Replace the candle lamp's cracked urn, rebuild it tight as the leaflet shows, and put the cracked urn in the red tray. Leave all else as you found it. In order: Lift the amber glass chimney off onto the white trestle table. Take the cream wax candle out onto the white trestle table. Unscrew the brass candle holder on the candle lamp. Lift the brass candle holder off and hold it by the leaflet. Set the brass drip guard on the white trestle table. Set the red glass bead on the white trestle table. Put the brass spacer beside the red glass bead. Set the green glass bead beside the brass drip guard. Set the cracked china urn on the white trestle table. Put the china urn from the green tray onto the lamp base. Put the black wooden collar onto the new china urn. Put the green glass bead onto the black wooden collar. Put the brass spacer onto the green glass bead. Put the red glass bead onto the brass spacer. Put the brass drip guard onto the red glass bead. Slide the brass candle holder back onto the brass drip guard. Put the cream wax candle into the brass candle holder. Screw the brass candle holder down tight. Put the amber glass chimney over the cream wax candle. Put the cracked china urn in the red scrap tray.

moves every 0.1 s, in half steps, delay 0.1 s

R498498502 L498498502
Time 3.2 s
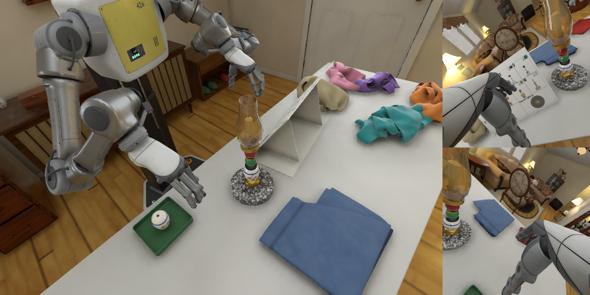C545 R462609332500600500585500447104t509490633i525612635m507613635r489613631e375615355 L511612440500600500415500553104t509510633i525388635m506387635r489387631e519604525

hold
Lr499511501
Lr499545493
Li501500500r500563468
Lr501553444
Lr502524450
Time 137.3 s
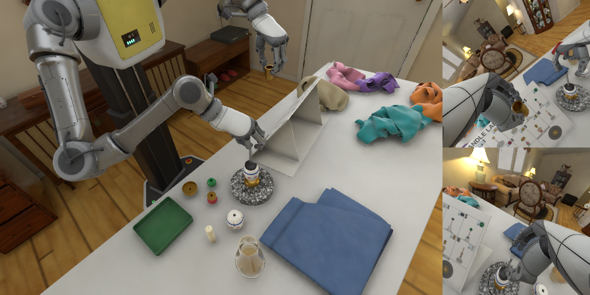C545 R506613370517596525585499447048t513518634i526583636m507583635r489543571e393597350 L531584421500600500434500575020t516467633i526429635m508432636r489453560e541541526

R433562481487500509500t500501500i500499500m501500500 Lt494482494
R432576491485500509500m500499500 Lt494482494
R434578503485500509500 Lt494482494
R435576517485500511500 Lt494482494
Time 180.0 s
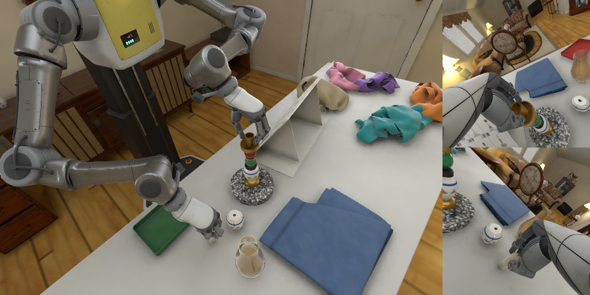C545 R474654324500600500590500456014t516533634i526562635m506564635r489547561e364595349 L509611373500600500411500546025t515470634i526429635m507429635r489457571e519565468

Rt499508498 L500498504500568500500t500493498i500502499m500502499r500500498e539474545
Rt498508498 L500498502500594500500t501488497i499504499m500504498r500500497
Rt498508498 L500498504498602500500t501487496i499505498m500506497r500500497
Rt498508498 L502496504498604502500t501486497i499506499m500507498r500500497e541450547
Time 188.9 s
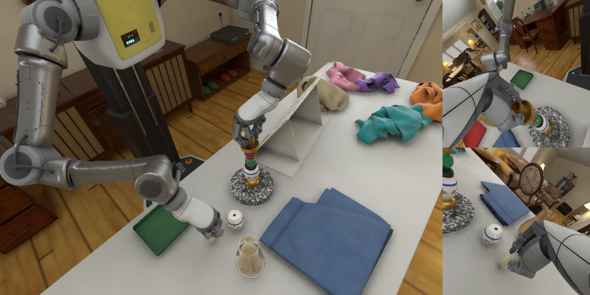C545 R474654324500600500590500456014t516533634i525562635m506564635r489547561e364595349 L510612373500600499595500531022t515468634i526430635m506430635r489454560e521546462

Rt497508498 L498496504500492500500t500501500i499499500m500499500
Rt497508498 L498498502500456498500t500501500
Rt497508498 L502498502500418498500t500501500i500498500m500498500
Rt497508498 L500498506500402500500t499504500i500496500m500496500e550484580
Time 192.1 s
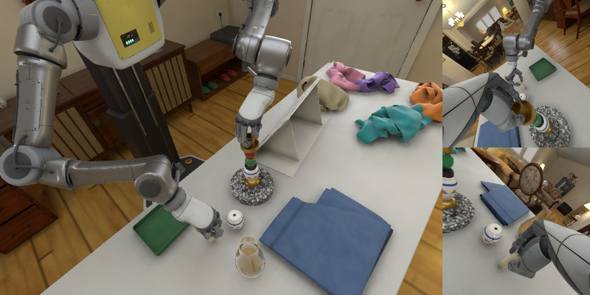C545 R474654325500600500590500456014t516533634i525562635m506564635r489547561e364595349 L510612373501600500573499568022t516468634i525430635m506430635r489455561e528546472

Rt497508498 L496496502500582502500t500496499i500503499m500502499
Rt497508498 L496496502500548502500t500501501i500501500m500501500r500501501
Rt497508498 L496496504502522500500t500501500i500499500m500499500
Rt497508498 Lt500501500
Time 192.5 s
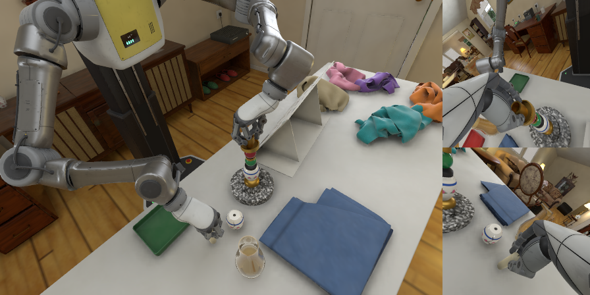C545 R474654324500600500590500456014t516533634i525562635m506564635r489547561e364595349 L510612373500600499597501525024t515470634i526429635m506430635r489455561e520547460

Rt497508498 Li500499500m500499500
Rt497508498 Lt500501500i500497500m500498500
Rt497508498 Lt500503500i500497500m500496500
Rt497508498 Lm500497500
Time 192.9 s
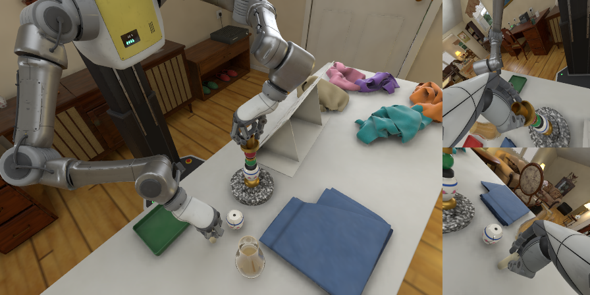C545 R474654325500600500590500456014t516533634i525562635m506564635r489547561e364595349 L509612373500600500597500524028t515472634i526427635m506428635r489455561e520547460

Rt497508498
Rt497508498 L500498504498490500500t500501500i500499500m500499500r500501504
Rt497508498 L500498504498476500500i500499500r500501506
Rt497508498 L500498504500444500500i500499500r500501506
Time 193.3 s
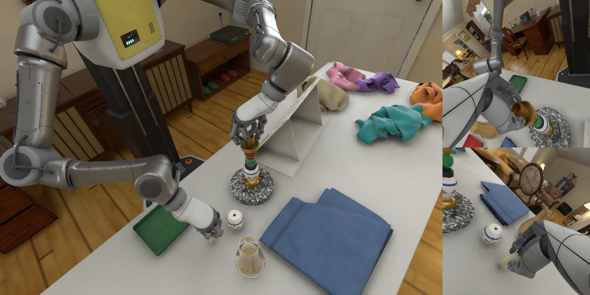C545 R474654324500600500590500456014t516533634i525562635m506564635r489547561e364595349 L509612373500600500596500529033t515474634i526425635m506425635r489456564e522547463

Rt497508498 L502498504500414498500i500499500m500499500r500500506e551490576
Rt497508498 L500498506498406500500r500500504
Rt497508498 L498498506498412502500
Rt497508498 L496498504498418502500e521498546
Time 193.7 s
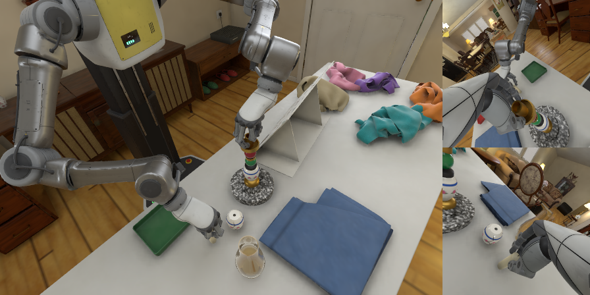C545 R474654325500600500590500456014t516533634i525562635m506564635r489547561e364595349 L510612373501600501562498579034t515474634i526424635m506424635r489456571e532543477

Rt497508498 L496498502498418500500e509528537
Rt497508498 L496500504498416500500
Rt497508498 L496500504496410498500
Rt497508498 L498500502496400498500
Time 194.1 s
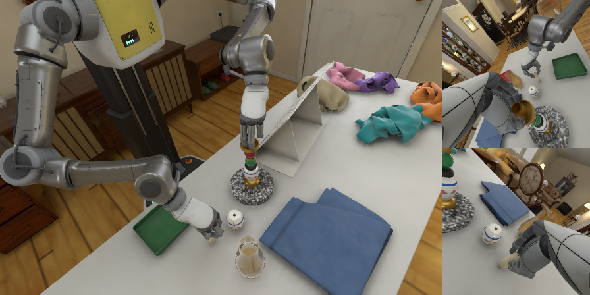C545 R474654324500600500590500456014t516533634i525562635m506564635r489547561e364595349 L510612373500600502511498599034t515474634i526424635m506424635r489456571e533548483

Rt497508498 L498498502498394498500
Rt497508498 L498498500500394498500
Rt497509498 L498498500500394498500e445540428
Rt497509498 L498500502500396496500t500499500
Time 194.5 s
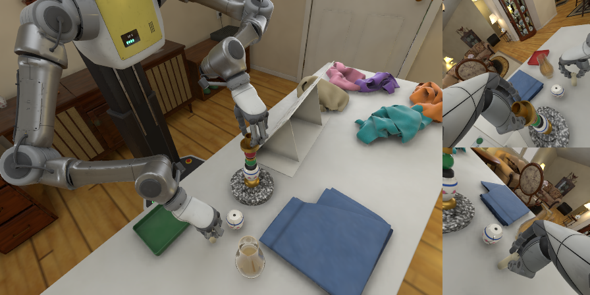C545 R474654324500600500590500456014t516533634i525562635m506564635r489547561e364595349 L509612373498600500431499573034t515474634i526424635m506424635r489456571e523564474

Rt497508497 L498498504500420496500t501496500i500503500m500504500e449520434
Rt497508497 L498498504502454496500i500504500e471496456
Rt497508498 L500498504502486498500t501496500m500504500
Rt497508498 L500498504502514498500t500501500i500504500m500504500
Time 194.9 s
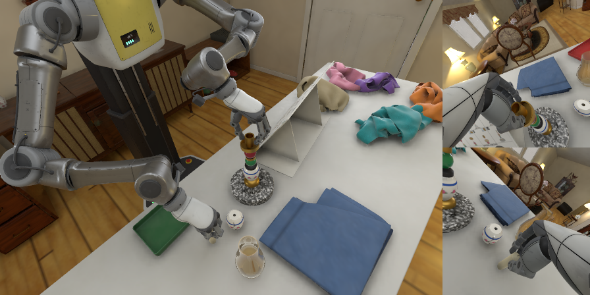C545 R474654324500600500590500456014t516533634i525562635m506564635r489547561e364595349 L509612372499600500405500532029t515472634i526427635m506427635r489456571e516567466

Rt497508498 L502498504500552498500t499500500i500499500m501500500e536478535
Rt497508498 L500498504500588500500t500495499i500501500m500501499r500500499
Rt497508498 L500498506500606500500t501488497i499504499m500504498r500500497
Rt497508498 L500498504500610502500t501485496i499506498m500506498e549456564
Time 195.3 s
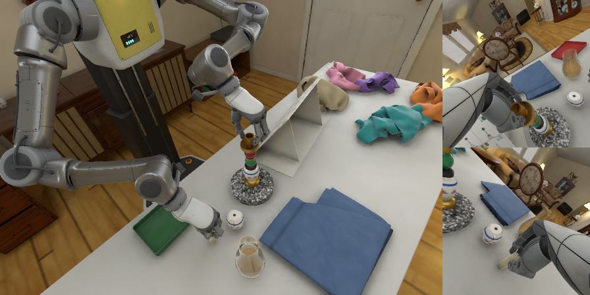C545 R474654324500600500590500456014t516533634i525562635m506564635r489547561e364595349 L509612373501600501430500571025t515470634i525429635m507429635r489456570e526561476

Rt497508498 L502498504500610502500t501487497r500500497
Rt497508498 L502496504498608504500t501488497m500506498r500500497
Rt497508498 L502496502498600504500t500488497r500500497
Rt497508498 L502496502498588502500t500488497r500500497
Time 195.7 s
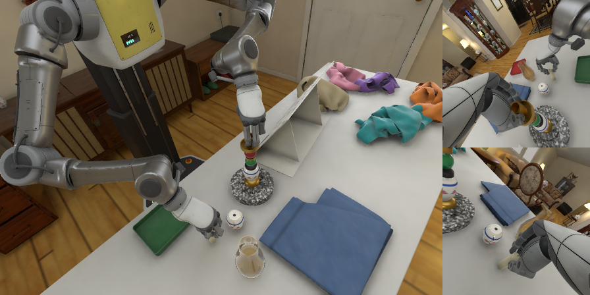C545 R474654324500600500590500456014t516533634i525562635m506564635r489547561e364595349 L509612373501600502505498600022t516468634i525430634m507429634r489456566e533547482

Rt497508498 L502496502498580502500t500488497r500499497
Rt497508498 L502496500500580502500t500488497r500499497e483496463
Rt497508498 L502496500500580502500t500488497e471538454
Rt497508498 L502496500500588502500t500488497r500499498
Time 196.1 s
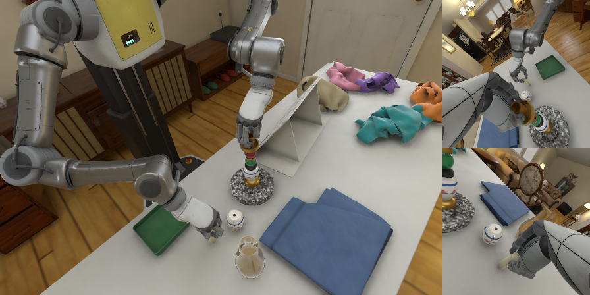C545 R474654325500600500590500456014t516533634i525562635m506564635r489547561e364595349 L510612373502600501562499579022t516468634i525430634m507429634r489455562e530544475

Rt497508498 L500496500500598502500t500488497
Rt497508498 L496496500500590502500t500494499i500503500m500504499
Rt497508498 L496496500502562502500t499500500i500501500m500501500r500501501
Rt497508498 L496496502t500501500i500500499m500500499
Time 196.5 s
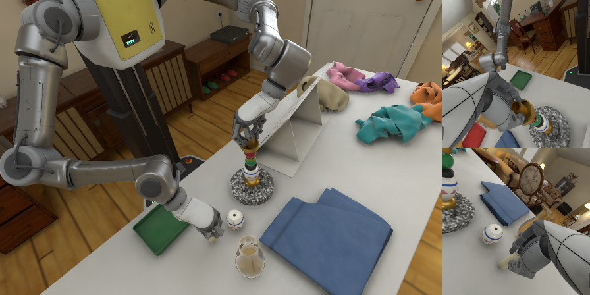C545 R474654324500600500590500456014t516533634i525562635m506564635r489547561e364595349 L510612373500600499595500530023t516468634i526429635m507429635r489454561e522547462

Rt497508498 L496496504500496500500t500501500i500499500m500499500
Rt497508498 L498496504500464498500
Rt497508498 L500498504500426498500t500500499i500498500m500498500e549496568
Rt497508498 L500498506500404500500t500501499i500498500m500497500
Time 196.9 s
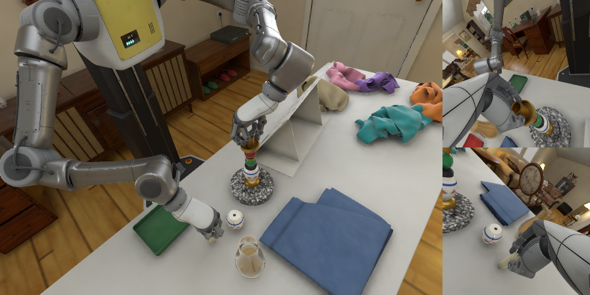C545 R474654324500600500590500456014t516533634i525562635m506564635r489547561e364595349 L510612372501600500593499538027t515471634i526428635m507428635r489456562e525547467

Rt497508498 L497498508498406502500
Rt497508498 L498498504498414502500t500503500r500500502
Rt497508498 L496498502498416500500i500499500m500499500r500501505e519498541
Rt497508498 L496498504496416500500t500502501i500498501m500499501r500501506
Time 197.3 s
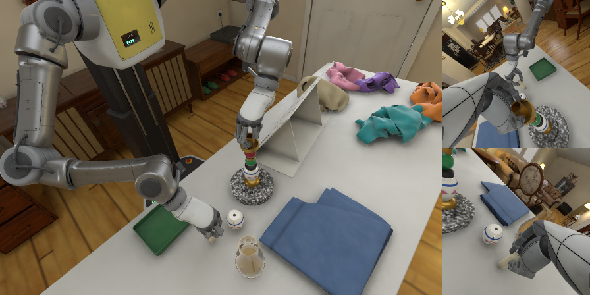C545 R474654325500600500590500456014t516533634i525562635m506564635r489547561e364595349 L510612373501600502554498584030t515472633i526426635m507425635r489456562e532543477

Rt497508498 L496498504496414500500r500501506
Rt497508498 L496500504498404500500r500500504
Rt497508498 L498500502498394498500t500501500r500500503
Rt497508498 L498498500498390498500
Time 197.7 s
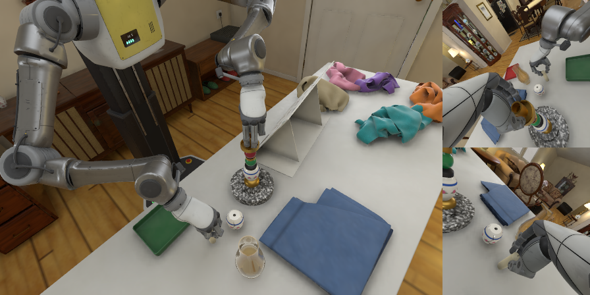C545 R474654325500600500590500456014t516533634i525562635m506564635r489547561e364595349 L509612373499600502479498598034t514474634i526424636m507424635r489457570e530556482

Rt497508498 L498498500498390498500
Rt497508498 L498498502500390496500e443540426
Rt497508498 L498498502500400496500t500498500i500503500m500503500
Rt497508498 L498498502500432496500t501495500i500506500m500505500e456512443
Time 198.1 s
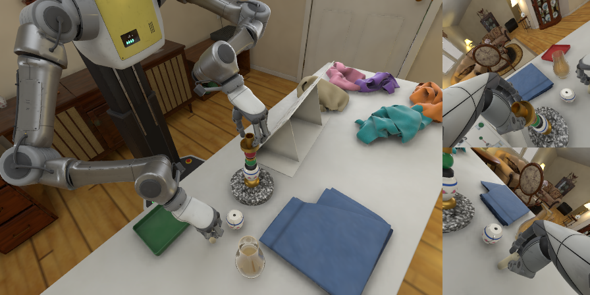C545 R474654324500600500590500456014t516533634i525562635m506564635r489547561e364595349 L509612373498600500414499552034t514475634i526424636m507424636r489457571e519566468

Rt497508498 L500498504502466496500i500506500m500506500e480490466
Rt497508498 L502498506502498498500t501496500i500504500
Rt497508498 L500498504502528500500t500501500m500501500
Rt497508498 L500498504500568500500t500495499i499503499m499503499r500500499e541478545
